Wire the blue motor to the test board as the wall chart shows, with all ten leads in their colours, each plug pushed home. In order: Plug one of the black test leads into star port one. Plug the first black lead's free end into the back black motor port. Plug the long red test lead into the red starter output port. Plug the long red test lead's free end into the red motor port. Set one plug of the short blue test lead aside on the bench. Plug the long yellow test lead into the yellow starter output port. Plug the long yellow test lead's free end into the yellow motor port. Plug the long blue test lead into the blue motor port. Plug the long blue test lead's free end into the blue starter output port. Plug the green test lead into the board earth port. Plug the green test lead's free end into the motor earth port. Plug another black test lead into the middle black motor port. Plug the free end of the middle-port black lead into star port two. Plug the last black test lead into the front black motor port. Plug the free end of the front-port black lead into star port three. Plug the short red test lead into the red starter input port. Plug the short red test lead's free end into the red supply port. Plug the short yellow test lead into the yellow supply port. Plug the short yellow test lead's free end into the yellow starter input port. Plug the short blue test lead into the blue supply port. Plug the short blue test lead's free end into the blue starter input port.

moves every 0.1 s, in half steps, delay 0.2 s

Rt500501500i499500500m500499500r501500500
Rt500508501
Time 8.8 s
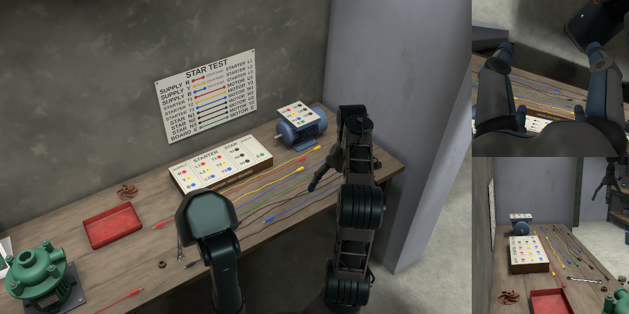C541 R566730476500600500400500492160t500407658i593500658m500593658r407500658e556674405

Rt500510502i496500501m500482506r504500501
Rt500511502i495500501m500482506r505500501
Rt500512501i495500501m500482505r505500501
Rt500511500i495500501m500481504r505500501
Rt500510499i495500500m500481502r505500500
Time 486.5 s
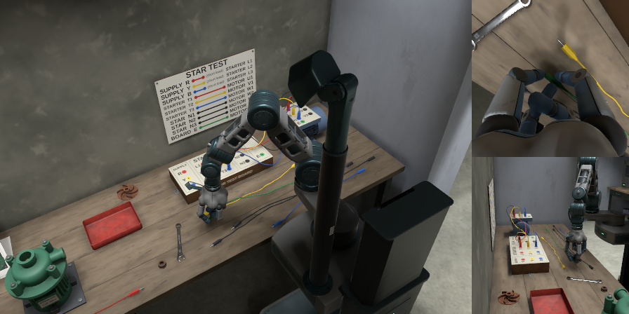C541 R459795503494600496589507546000t500471661i525500661m500477598r503500644e508674503

Rt500519491
Rt500517492
Rt500513494
hold
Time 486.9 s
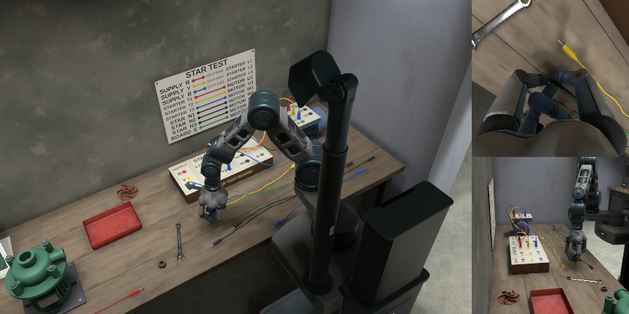C541 R459795503494600496589507546000t500484656i525500661m500477598r504500644e508674503

hold
hold
hold
R500484500502496501500
R506466502506492502500
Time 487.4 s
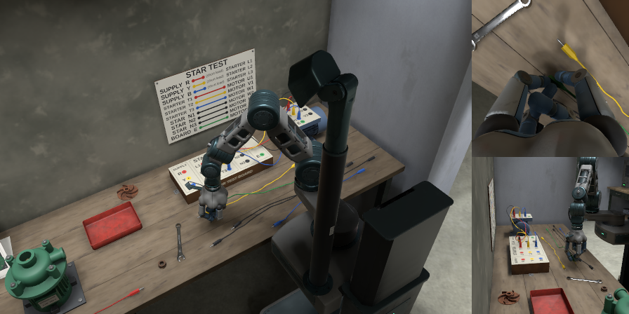C541 R459795503494600496589507546000t500487655i525500661m500477598r504500644e508674503

R527448515509486505500
R547436531513482506500
R562434541513482506500
R569436545515482504500
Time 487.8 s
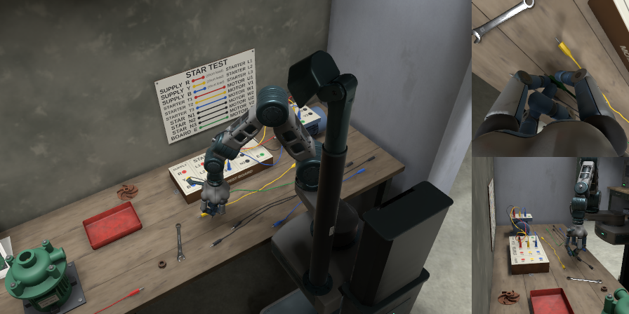C541 R462787505491600501585507553000t500487655i525500661m500477598r504500644e515670502

R570438551513482503500
R569438555513482503500
R566440558514482502500
R562440563514482502500
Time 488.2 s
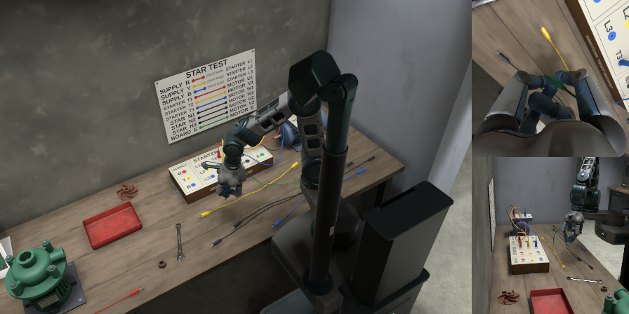C541 R477773515486599509576505564000t500488655i525500661m500477598r504500643e538663503

R557440566514482502500
R556440567514482502500
R554442569514484502500
R554442569516484500500
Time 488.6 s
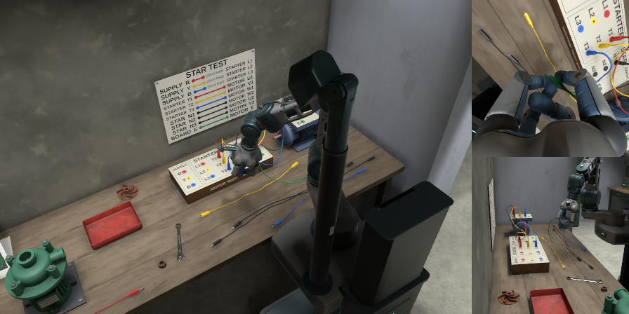C541 R490760529482597517567499575000t500488655i525500661m500477598r504500643e560662502

R555442572516484500500
R552442572516482500500t500493503
R552450575517482501500t500487505
R548460579518482500500t500491503e530498486
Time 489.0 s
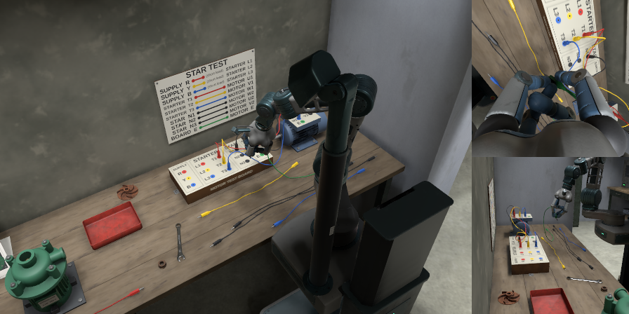C541 R501748544478594525557491582000t500488655i525500661m500477598r504500643e575663498

R542478590518482500500t500498501
R533502595518482500500t500503499
R521530593520482498500t500504499
R512552586521482500500
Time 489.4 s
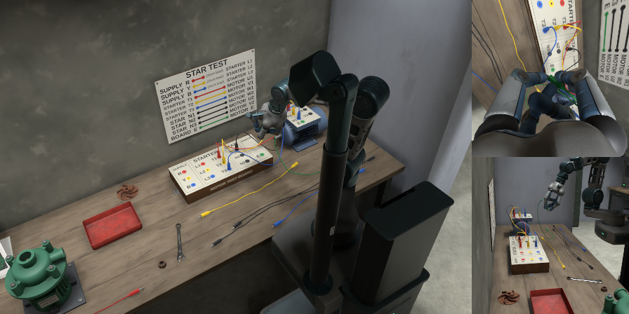C541 R511741562474591533545481587000t500479659i525500661m500477598r504500644e581663495

R510574563521482500500
R510592537521482500500
R508602506520482498500
R507602485520484498500e474512541
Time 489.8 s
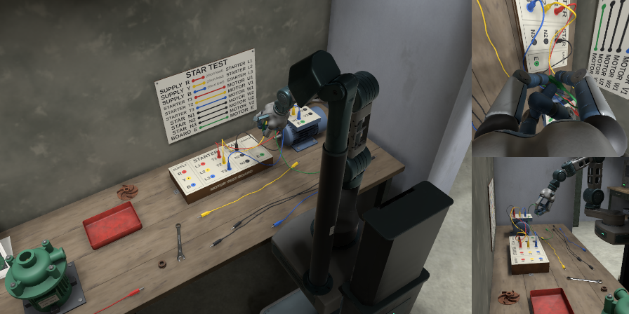C541 R514753579470586542533468589000t500482658i525500661m500477598r504500644e575662502

R505590481520486498500e475518539
R506576484517486498500e471522535
R501552490514488499500e471520525
R499532494510492498500e480514515
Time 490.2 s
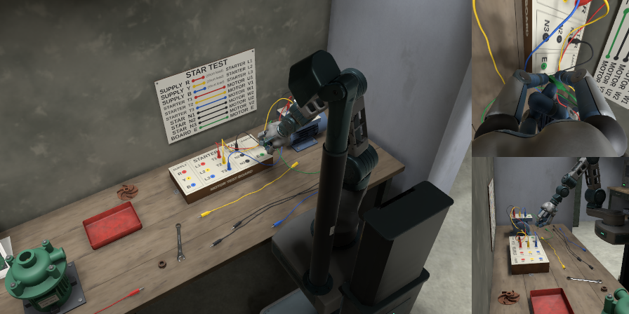C541 R516773578466580550522455587000t500482658i525500661m500477598r504500644e569664511

R500514497506496499500e493506505
hold
hold
R498500499
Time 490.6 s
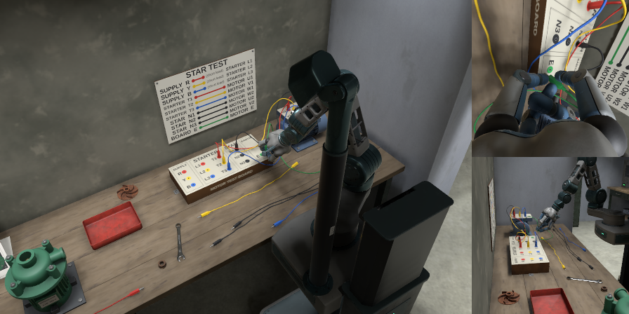C541 R516779577464577553517450585000t500482658i525500661m500477598r504500644e565667515

hold
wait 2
Rt500489498
Rt500484502
Rt500469507
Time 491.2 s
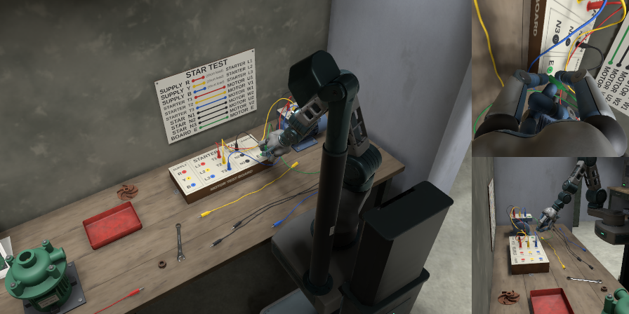C541 R516779577464577553517450585000t500482658i525500661m500477598r504500644e565667515

Rt500469505
Rt500468502
Rt500467497
Rt500469495
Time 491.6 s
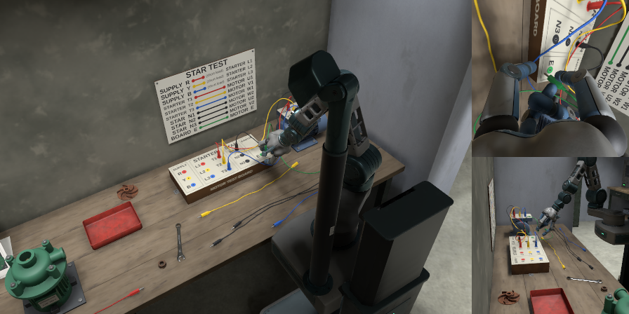C541 R515779577464577553517450585011t500447663i525500661m500477598r504500644e565667514

Rt500475494
Rt500484495
hold
hold
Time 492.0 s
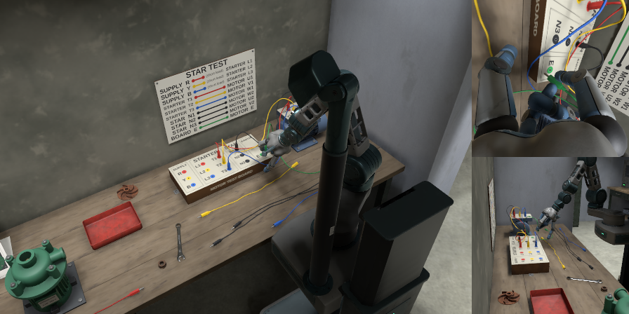C541 R516779577464577553517450585048t500409658i525500661m500477598r504500644e565667515

hold
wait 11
R494504508504500498500
R489510517509500495500
R481516526515500492500e460522514
